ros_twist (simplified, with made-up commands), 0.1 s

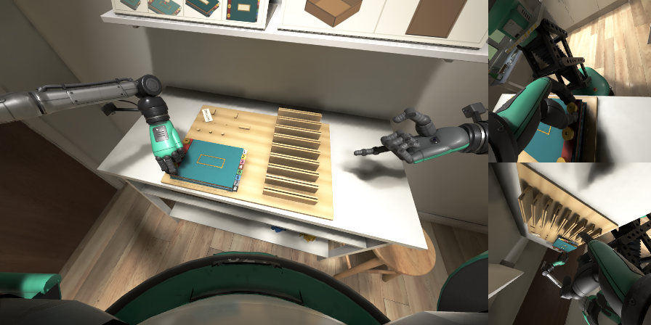R 402 -306 238, 32 91 27, -7 31 -95, 56, tips 17 21 106, 26 143 97, 6 40 64, -10 38 59, -21 38 54. L 396 236 67, -1 1 -100, 93 36 0, 20, tips 14 -29 124, 24 -63 125, 6 -65 125, -10 -43 56, -22 -42 51. Base. Head 1 52. Camera 103 1 525, 55 2 -83, 2 -100 0

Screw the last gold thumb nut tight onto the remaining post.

right_twist: {linear: {x: 0.000, y: 0.000, z: 0.000}, angular: {x: 0.00, y: 0.00, z: 0.00}}
right_gripper: {position: 0.056}
right_thumb: {thumb_x: 0.000, thumb_y: 0.000, thumb_z: 0.000}
right_index: {index_x: 0.000, index_y: 0.000, index_z: 0.000}
right_middle: {middle_x: 0.000, middle_y: 0.000, middle_z: 0.000}
right_ring: {ring_x: 0.000, ring_y: 0.000, ring_z: 0.000}
right_little: {little_x: 0.000, little_y: 0.000, little_z: 0.000}
left_twist: {linear: {x: 0.000, y: 0.000, z: 0.009}, angular: {x: 0.02, y: 0.02, z: 1.65}}
left_gripper: {position: 0.025}
left_thumb: {thumb_x: -0.003, thumb_y: 0.016, thumb_z: 0.000}
left_index: {index_x: -0.001, index_y: -0.014, index_z: 0.000}
left_middle: {middle_x: 0.000, middle_y: -0.017, middle_z: 0.001}
left_ring: {ring_x: 0.000, ring_y: 0.000, ring_z: 0.000}
left_little: {little_x: 0.000, little_y: 0.000, little_z: 0.000}
cmd_vel: {linear: {x: 0.000, y: 0.000}, angular: {z: 0.00}}
head: {pan: 0.00, tilt: 0.00}
